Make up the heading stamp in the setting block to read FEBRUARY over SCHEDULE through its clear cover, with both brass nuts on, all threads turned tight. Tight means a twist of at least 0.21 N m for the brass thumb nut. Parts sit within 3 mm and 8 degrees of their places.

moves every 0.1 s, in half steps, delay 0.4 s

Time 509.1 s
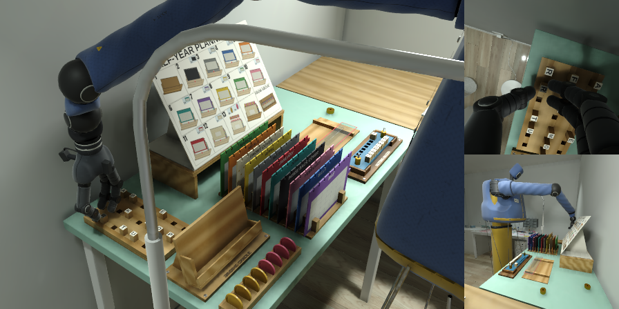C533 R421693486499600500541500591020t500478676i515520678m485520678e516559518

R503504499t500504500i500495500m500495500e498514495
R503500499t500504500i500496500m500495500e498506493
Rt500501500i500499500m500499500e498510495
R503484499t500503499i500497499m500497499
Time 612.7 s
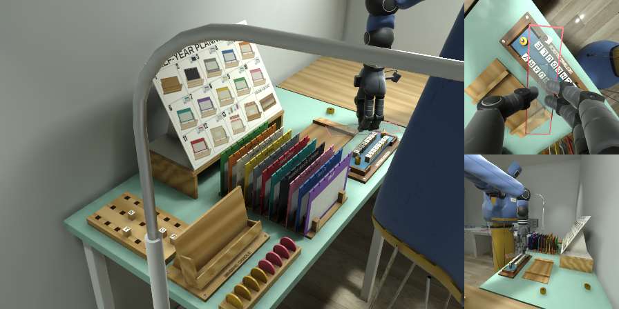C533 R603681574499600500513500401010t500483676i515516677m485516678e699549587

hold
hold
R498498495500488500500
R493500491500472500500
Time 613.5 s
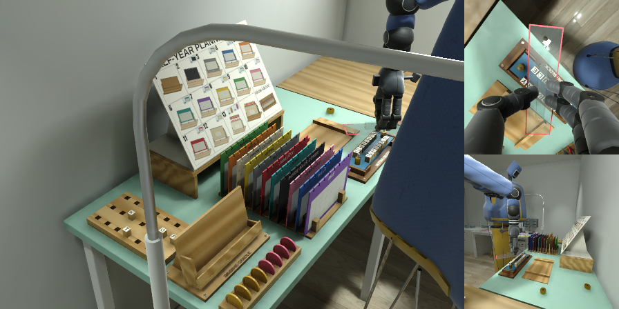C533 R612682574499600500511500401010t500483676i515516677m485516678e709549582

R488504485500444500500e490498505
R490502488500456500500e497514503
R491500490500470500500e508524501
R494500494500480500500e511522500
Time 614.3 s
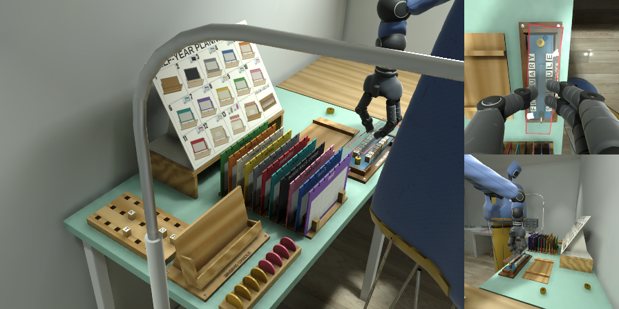C533 R606685570499600500578500438010t500483676i515516677m485516678e702551585

R497498497
R497504497499498497500
R496508499497498497500
R496510499497498497500
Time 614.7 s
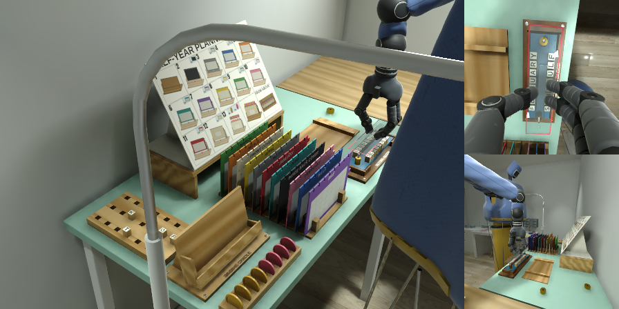C533 R607685569499600500580501440010t500483676i515516677m485516678e702552585

R499512497
R499512496
R499512496500500500500
R499510497
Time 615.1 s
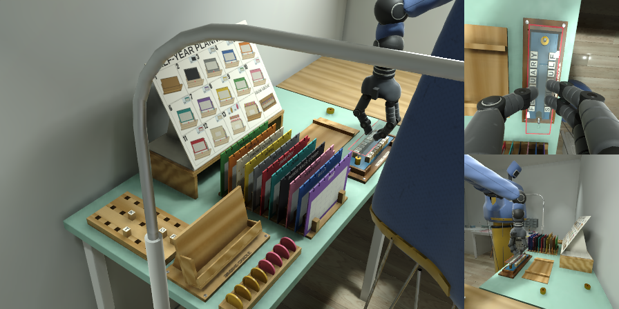C533 R606686569501600499581499441010t500483676i515516677m485516678e700553586

R499508497
R499504497
hold
hold
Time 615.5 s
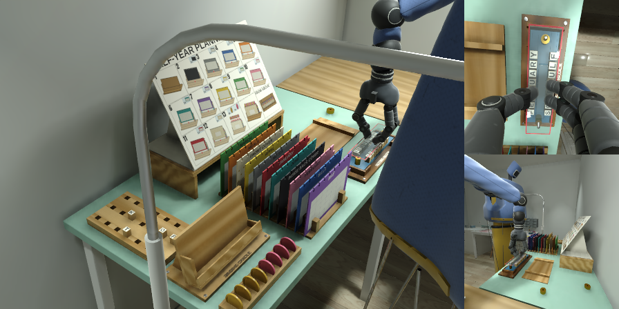C533 R606690569502600498581498441010t500483676i515516677m485516678e699555586

Rt500509496i500492497m500491497
Rt500501500i500499500m500499500
Rt500499500i500501500m500501500
Rt500498500i500503500m500503500
R499500497t500497500i500503500m500503500
hold
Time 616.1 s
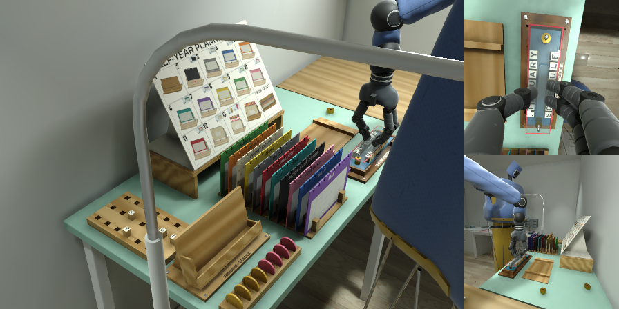C533 R606691569501600498581498441012t500482676i515517677m485516678e698556586

Ri500501500
Rt500498500
R501488498t500494500i500503500m500507500
R501472498t500492501i500504501m500508500
R495462509500498500500t500491501i500508501m500509500e503478497
R488462532500492500500m500505500e501474498
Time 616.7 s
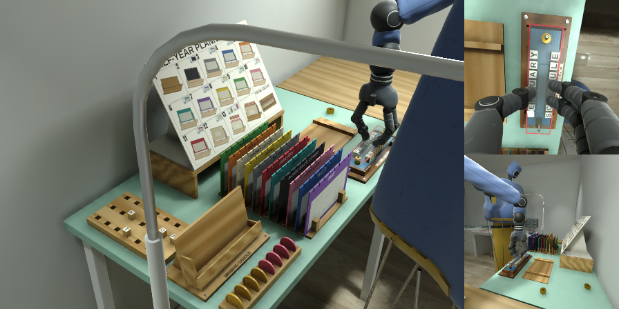C533 R606691569501600498581498441017t500480676i515520678m485519678e698556586

R481474559500486500500t500497500i500505500e496482501
R475488582502480501500e482488504
R471500594502478501500
R470506595502478501500
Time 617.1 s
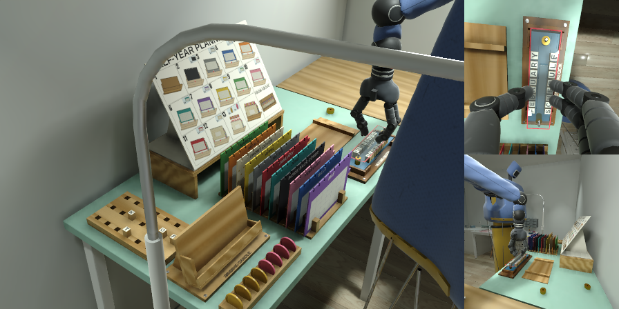C533 R606686570501600498581498442030t500473676i515524678m485526678e699553586

R472510596502478501500
R472514594501478503500
R472514594503478503500e461504509
R472514596504478501500e452500510
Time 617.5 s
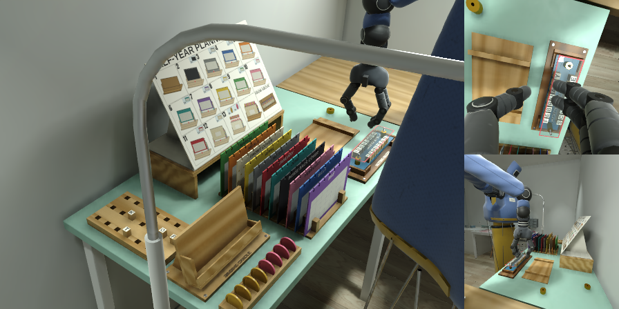C533 R600684588501600498589498454036t500470676i515528678m485528678e695549587

R471512594504478501500
R473512588504478501500
R477510577503482503500
R481508563503486503500
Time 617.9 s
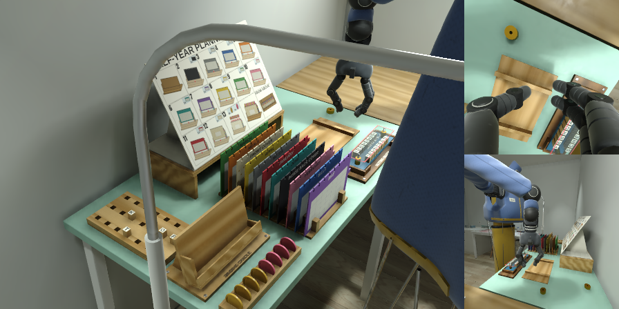C533 R594687610501600498595499470036t500470676i515529678m485529678e687550589

R485504548504488501500
R490502533504492501500
R494500517502496501500
hold
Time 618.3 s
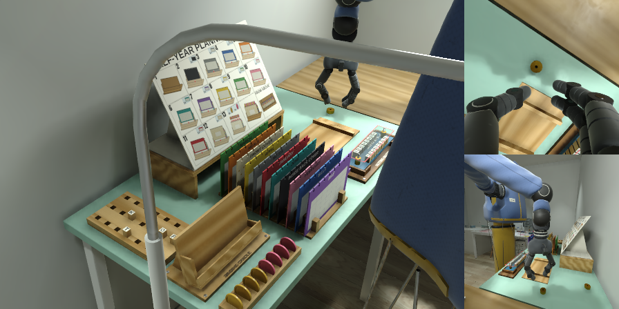C533 R588691632500600499599500487036t500470676i515529678m485529678e674552591

hold
hold
R499496497
hold
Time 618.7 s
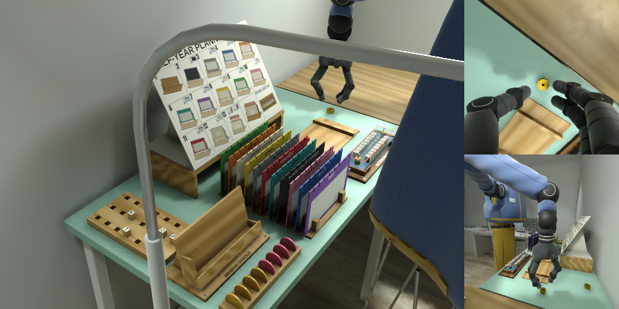C533 R586692638499600499600501492036t500470676i515529678m485529678e670553592

R501496498
hold
hold
R501498496
hold
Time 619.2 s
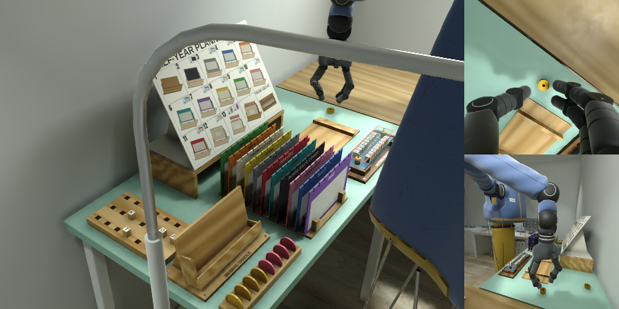C533 R586692639499600500600501492036t500470676i515529678m485529678e670553592

hold
R499512496
R500530494
R501536492e482520502
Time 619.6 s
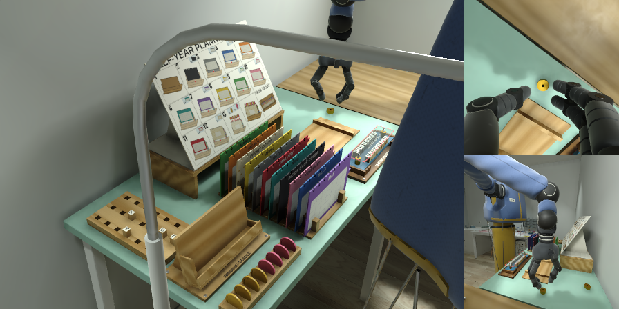C533 R586692639499600500600501492036t500470676i515529678m485529678e671553592

R500536494e486522503
R499530496
R501524496t500504500i500495500m500495500
R499510497t500512500i500488500m500488500
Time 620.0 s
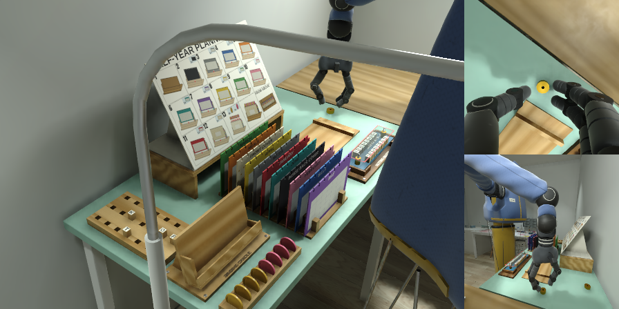C533 R586697638499600500600501492036t500470676i515529678m485528678e670555592

Rt500508500i500492500m500492500
Rt500505499i500495499m500495499
Rt500511495i500490496m500490496
Rt500519492i500485494m500485494
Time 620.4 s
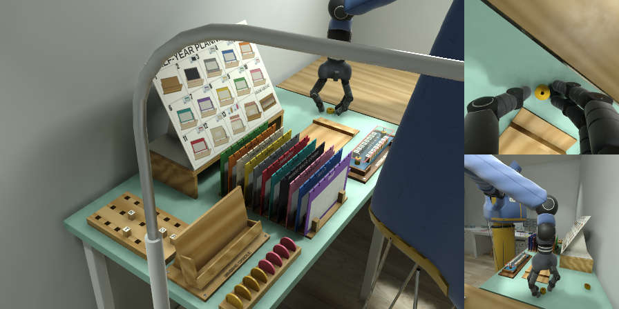C533 R587704638499600500600501492033t500472676i515527678m485527678e668559592

R499496497t500519492i500485495m500485495
R499482497
R502466494500496500500m500486495
R515462476500486500500
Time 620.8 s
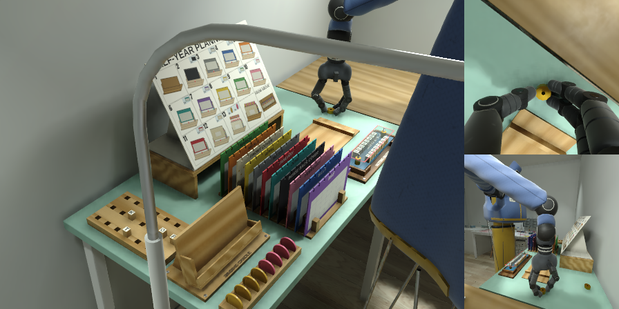C533 R586704638499600500600501492016t500480675i515519677m485518677e668559592

R530466453500474500500i500486495
R544464431500458500500e569486491
R554462415500448500500e586490486
R561462407500442500500e583480483
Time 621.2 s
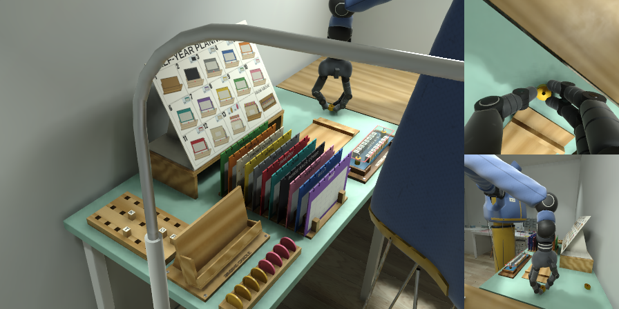C533 R587700637499600500600501495014t500481675i515518677m485518677e669557592

R560462403498440499500e580476480
R558462404498440499500e587500476
R558462408498442499500e586506474
R553466419498450499500e568492476
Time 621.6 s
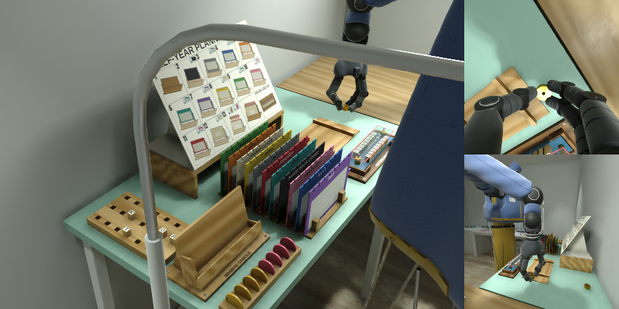C533 R597692621499600501596501528014t500481675i515518677m485518677e685552590

R545472427498456499500
R537476439497462497500
R530480451499470497500
R521486465498478499500
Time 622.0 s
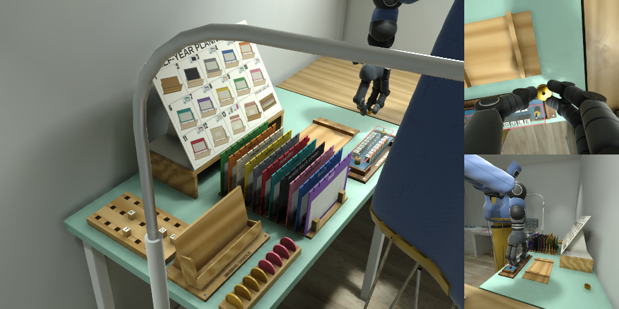C533 R611684601498600501574500567014t500481675i515518677m485518677e705549584

R513488475498486499500
R507492488498494499500
hold
hold
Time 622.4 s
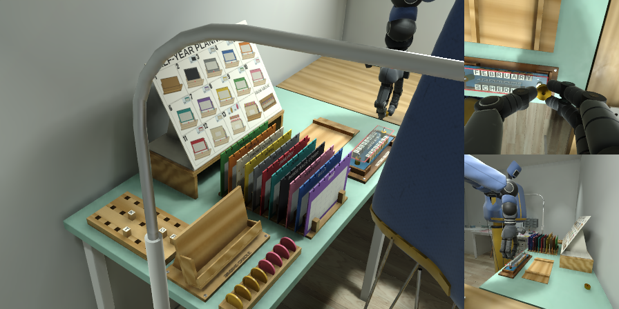C533 R619680589499600501554500584014t500481675i515518677m485518677e715547580

hold
R499502497500496500500
R499506496500490500500
R498514495500482500500
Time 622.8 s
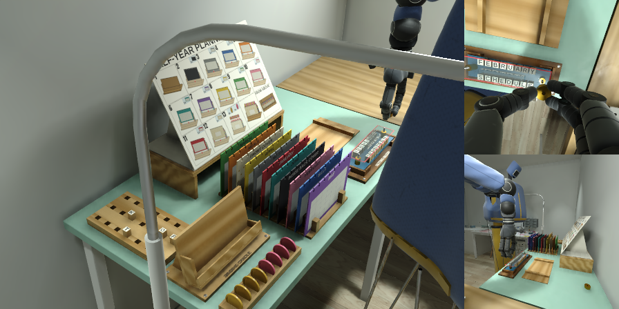C533 R620679587499600500550501587014t500481675i515518677m485518677e718547578

R497518497500476500500
R499520497500476500500e492504504
R499518496502480501500
R499516496502484501500
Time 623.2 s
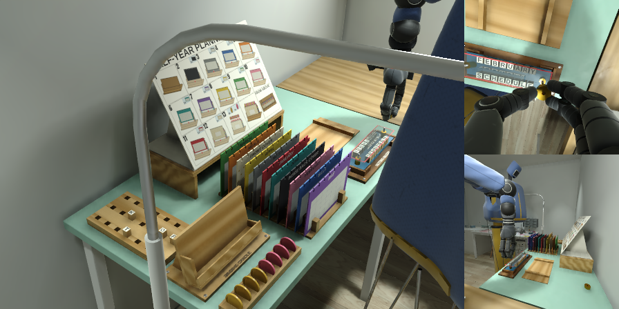C533 R620682587499600500543501590014t500481675i515518677m485518677e717548579

R499516496500490500500
R499514497500496500500
R499512497
R499510497
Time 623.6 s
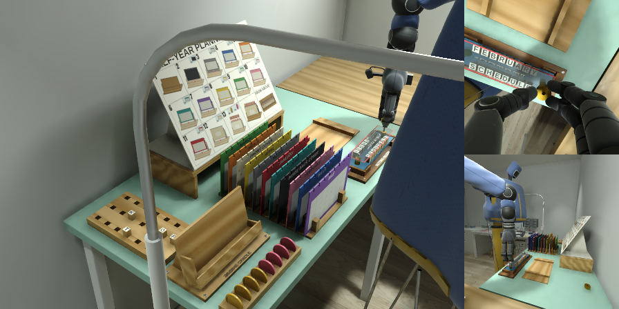C533 R620686587499600500529500596014t500481675i515518677m485518677e715548580

R499506497502506501500
R499502497500540500500
R497498497500576500500e500510500
R496498499500592500500
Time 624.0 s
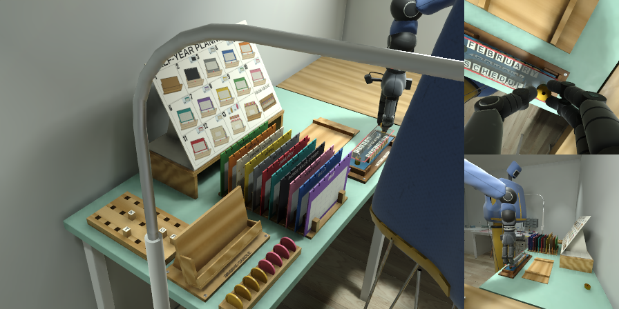C533 R620690587499600500526501596014t500482675i515518677m485518677e714550580

R496500499500594500500
R498498499498594499500
R498498499498594499500e503514499
R498498499500594500500
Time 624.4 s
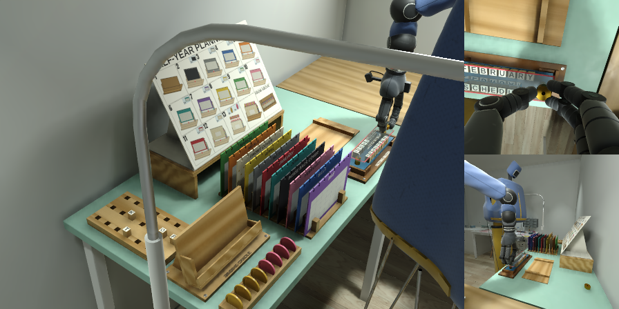C533 R619690587499600500561500579014t500481675i515518677m485517677e714552581

R498498499500594500500e505512498
R500498500500594500500
R500498500500592500500
R500498500500594500500e508510496
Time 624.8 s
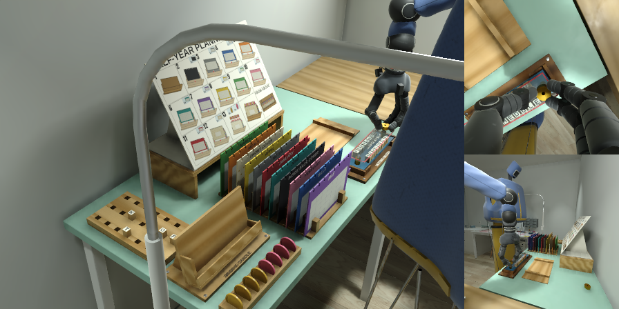C533 R619691588499600500598501519014t500481675i515518677m485517677e715554580

R500498500500594500500
R501498498500594500500
R501498498500586500500
R501498498500552500500
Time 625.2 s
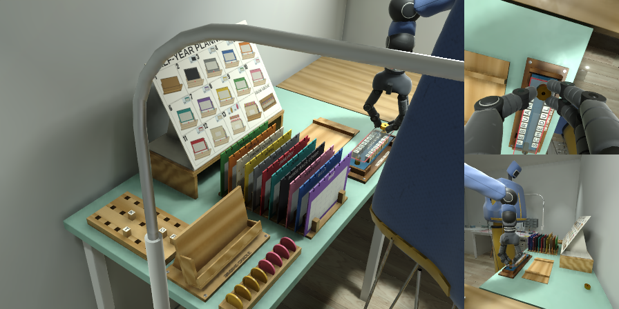C533 R619691588499600500586501448014t500481675i515518677m485517677e716557580

R501498498500518500500
R499498497
hold
Rt500513495i500489496m500490497
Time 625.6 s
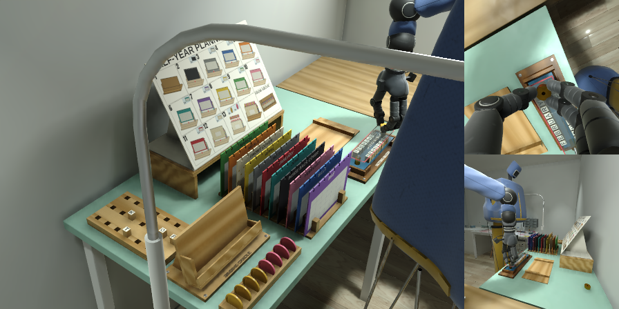C533 R620691588499600500536500407014t500481675i515518677m485517677e717560579

Rt500504499i500496499m500497499
Rt500499500i500501500m500501500
Rt500498500i500502500m500502500
Rt500498500i500503500m500503500
Rm500502500
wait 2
R499496497500494500500
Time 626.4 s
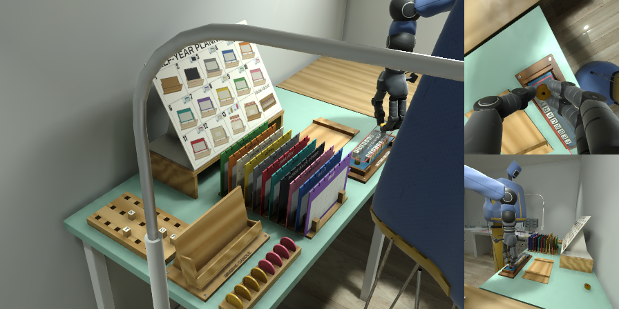C533 R620690588499600500533500405018t500479676i515519677m485519677e718560579

R499494497500460500500e497488501
R499492497502426501500
R499492496502412501500
R499492496500408500500e497488501
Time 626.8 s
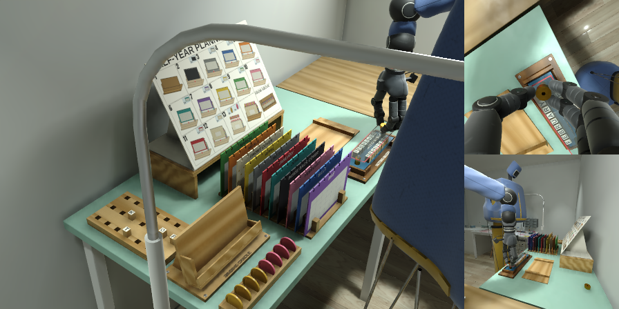C533 R620691588499600500533500406021t500478676i515521677m485521677e718560579

R498494495500408500500e495486502
R498496495502410501500
R499496496502408501500
R499496496500408500500e497490501
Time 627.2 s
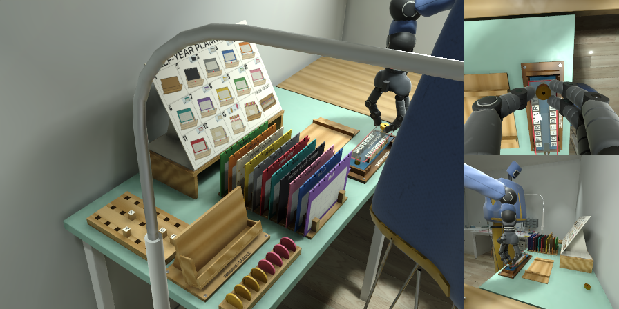C533 R619690588499600500578501438021t500478676i515522677m485521677e717558579

R500498494500408500500
R499498496500410500500
R499498496500410500500t500499500i500501500m500501500e497490501
R499496496502408501500t500498501i500497501m500497501
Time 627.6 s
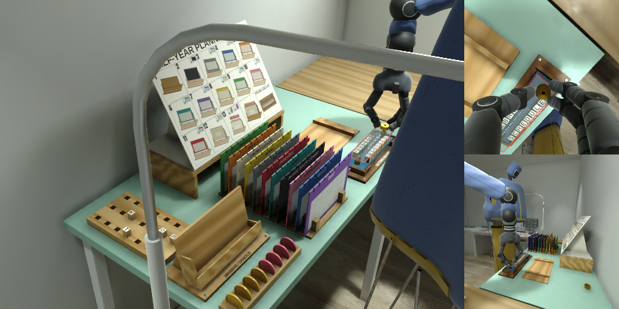C533 R619689588499600500599501513021t500478676i515522677m485521677e716554580

R502498494502408501500
R501502496500416500500i500496501m500496501e497492501
R499502497500448500500t500504499i500498499m500498499
R499500497500490500500t500512496i500492497m500492497
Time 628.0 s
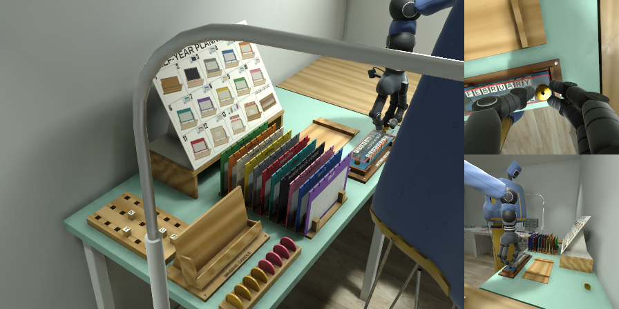C533 R619690588499600500573500568022t500477676i515522677m485522677e715553580

R499498497500538500500t500519492i500487494m500487494
R497498497500576500500t500517493
R496496499500590500500t500514495i500490496m500489496e503512499
R496496499500592500500t500515494i500489496m500488496
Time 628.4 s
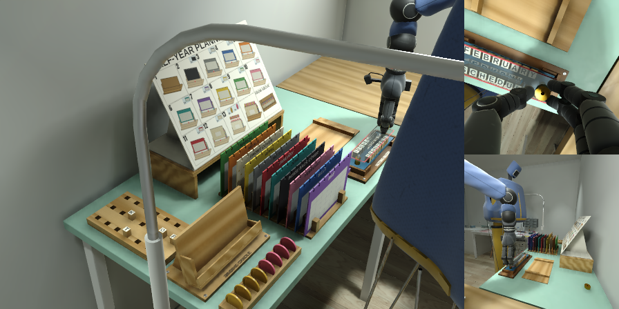C533 R620690587499600500532500595019t500477676i515519678m485519678e714551581

R498496499500594500500t500518493i500487495m500486495
R498496499500592500500i500486495m500485495e510512497
R497496501500594500500
R498498499500592500500e505512498
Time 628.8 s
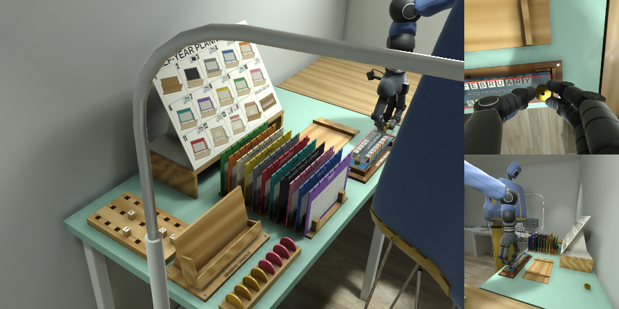C533 R619691587499600500578500563015t500480675i515517677m485517677e714553581

R500496500500592500500t500517493m500486494
R500496500500594500500e508512496
R500498500500592500500t500515494i500487496m500487495
R500496500500592500500i500488496
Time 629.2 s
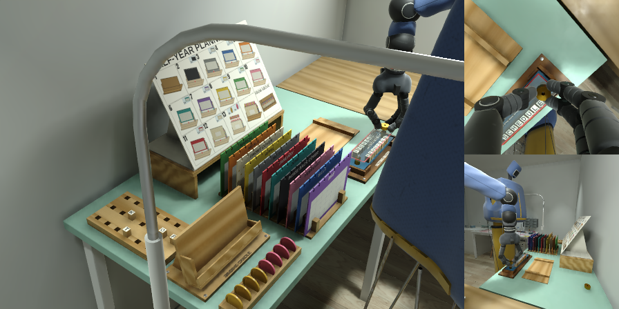C533 R619691588499600500600501495014t500481675i515517677m485517677e715555580

R501496498500594500500
R501498498500586500500t500511496i500491497m500490497
R501496498500552500500t500504499i500497499m500497499e500500500
Rt500499500i500501500m500501500
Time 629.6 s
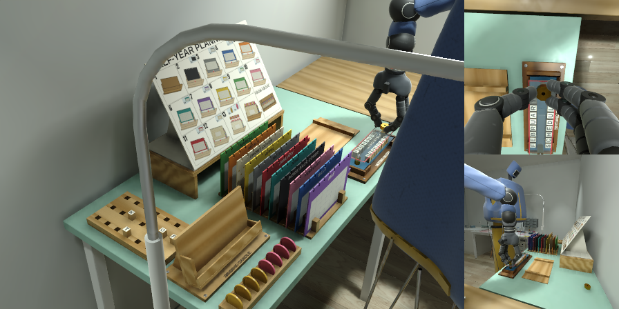C533 R619691588499600500572501431014t500481675i515517677m485517677e716558580

R499496497500502500500t500498500i500502500m500502500
Rt500497500i500503500m500503500
hold
hold
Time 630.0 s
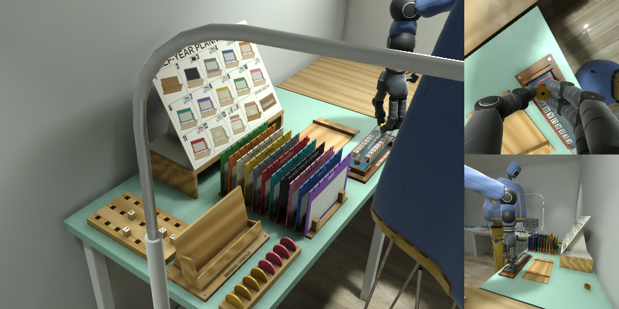C533 R620690588499600500530500404016t500480676i515518678m485518678e718560579

hold
Rt500499500i500502500m500502500
hold
Rt500498500i500502500m500502500
hold
Ri500501500
R499498497500494500500
R499496497500460500500
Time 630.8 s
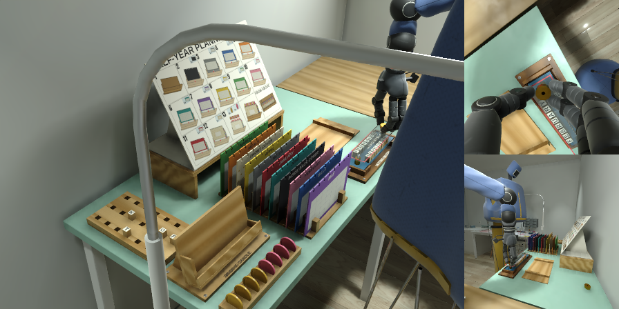C533 R620690588499600500530500404025t500476676i515523678m485523678e718559579

R497492497502424501500
R497492497502410501500e497488501
R499492496500408500500e490484503
R497492497500408500500e495486502
R498496495502408501500
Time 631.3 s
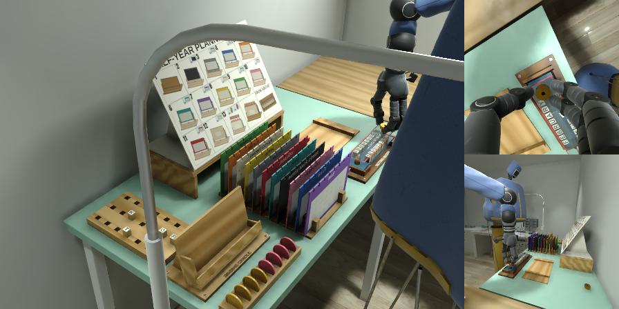C533 R620690588499600500542500409026t500475676i515524678m485524678e718559579

R499496496502408501500
R502498494500408500500
R499496496500408500500e497488501
R499496496502408501500
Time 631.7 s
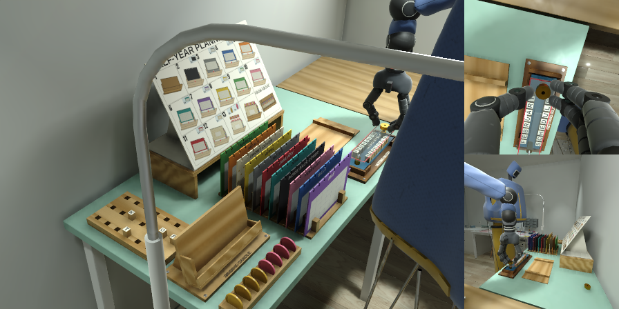C533 R619689588499600500591501459027t500475676i515524678m485524678e716556580

R498496495502408501500
R499498496500408500500t500503500i500496500m500496500e497490501
R501500496500408500500t500504500i500495500m500495500
R501502496500414500500
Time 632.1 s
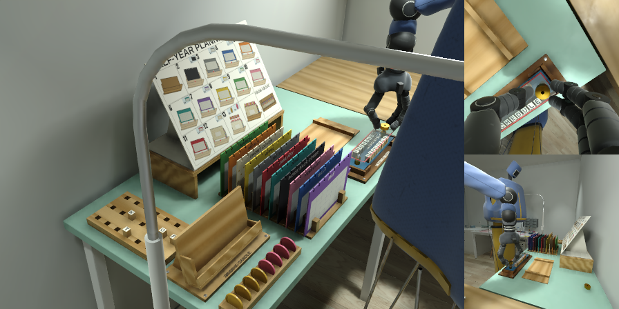C533 R619689588499600500596501529027t500475676i515524678m485524678e715554580

R499502496500448500500t500504500i500496500m500496500
R499500497500490500500t500502499i500498499m500498499
R499498497500538500500t500510496i500492497m500492497e503504499
R499498497500576500500t500517493i500487495m500486495
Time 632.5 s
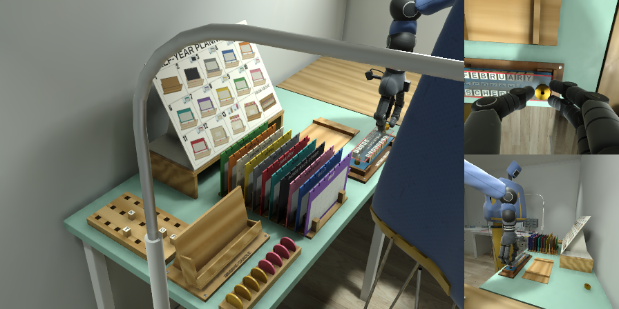C533 R620690587499600500553500585022t500477676i515521678m485521678e714552580

R496498499500590500500t500519492i500487495m500485494
R498498499500594500500i500486495m500485495e503512499
R498498499500594500500
R498496499500592500500
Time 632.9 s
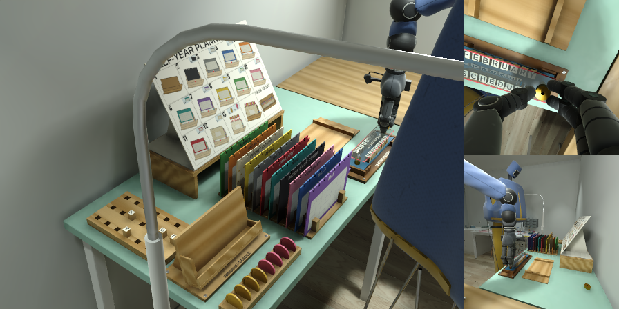C533 R620690587499600500544500590017t500479676i515518677m485519678e714552581

R498496499500592500500t500517493i500487495e505510498
R500498500500594500500
R500498500500592500500
R500498500500592500500t500516494i500488496m500487495
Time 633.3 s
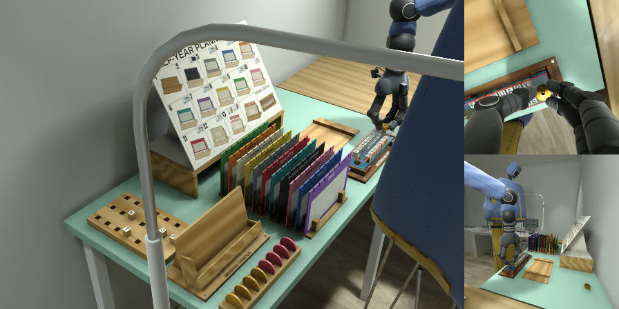C533 R619690588499600500592501539014t500481675i515517677m485518677e715554580

R500498500500594500500t500515494e503508497
R500498500500594500500i500489496
R501498498500592500500m500488495
R501498498498586499500t500511496i500491497m500491497
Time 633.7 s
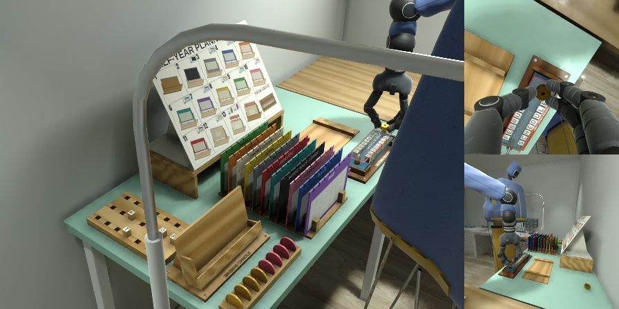C533 R619690588499600500595501469014t500481675i515517677m485517678e716557580

R501496498500554500500t500504499i500497499m500497499
R499496497t500499500i500501500m500501500
Rt500498500i500502500m500502500
Rt500497500i500503500m500503500
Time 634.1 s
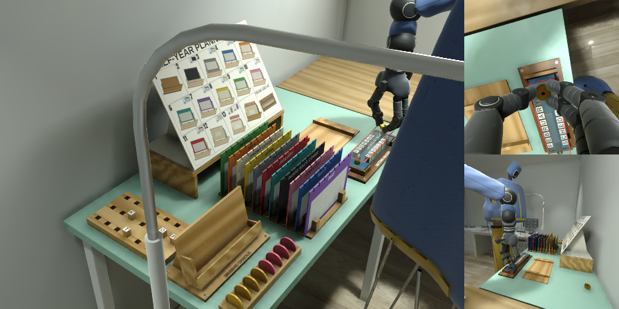C533 R620690588499600500551501414014t500481675i515517677m485517677e718559579

hold
Rt500498500i500502500
Rt500500499
hold
